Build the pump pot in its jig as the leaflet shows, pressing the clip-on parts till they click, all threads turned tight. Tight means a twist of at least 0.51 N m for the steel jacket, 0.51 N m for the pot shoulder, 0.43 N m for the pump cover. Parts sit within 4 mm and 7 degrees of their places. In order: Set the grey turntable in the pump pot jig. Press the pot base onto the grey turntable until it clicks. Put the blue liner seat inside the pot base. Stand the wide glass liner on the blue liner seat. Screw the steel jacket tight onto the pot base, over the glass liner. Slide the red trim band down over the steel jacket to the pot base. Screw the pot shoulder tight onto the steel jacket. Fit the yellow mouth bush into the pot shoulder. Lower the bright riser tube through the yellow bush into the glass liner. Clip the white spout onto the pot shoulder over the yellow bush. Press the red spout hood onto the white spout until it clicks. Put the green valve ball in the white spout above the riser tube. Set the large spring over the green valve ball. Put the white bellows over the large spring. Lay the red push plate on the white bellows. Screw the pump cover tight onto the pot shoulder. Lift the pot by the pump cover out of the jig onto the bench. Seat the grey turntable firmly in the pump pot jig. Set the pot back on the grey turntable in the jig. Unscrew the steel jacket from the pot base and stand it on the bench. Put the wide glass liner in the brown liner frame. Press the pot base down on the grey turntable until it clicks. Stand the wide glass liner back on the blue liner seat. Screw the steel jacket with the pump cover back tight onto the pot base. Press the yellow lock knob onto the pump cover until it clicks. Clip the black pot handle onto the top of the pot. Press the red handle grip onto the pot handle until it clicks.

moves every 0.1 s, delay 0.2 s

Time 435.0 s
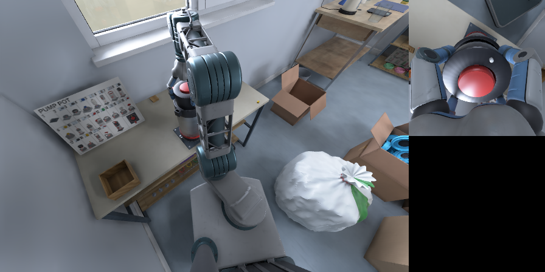C557 R482614383500600500407500463123t500429658i571500658m500572658r428500658e505548315

hold
R500497500
R500498500
hold
hold
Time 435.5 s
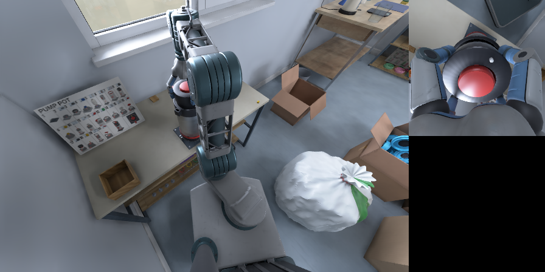C557 R482613383500600500407500463123t500429658i571500658m500572658r428500658e505548315

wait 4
R500498499
hold
hold
hold
R501496500
R501493500
R501490500i464499498r536499498
R500488499i464499498r536499498
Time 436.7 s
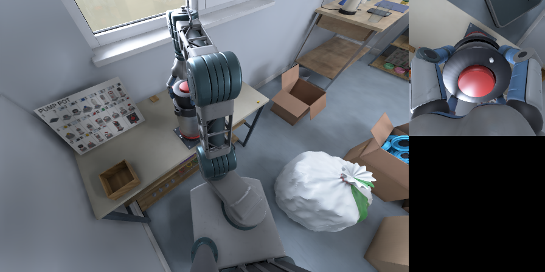C557 R482612383500600500407500463123t500429658i571500658m500572658r428500658e505548315

R500486499i464499498r536499498
R500485500i464499498r536499498
R500487500i464499498r536499498
R501490500i464499498r536499498e508500504
R500492501501500500500i464499498r536499498e515499507
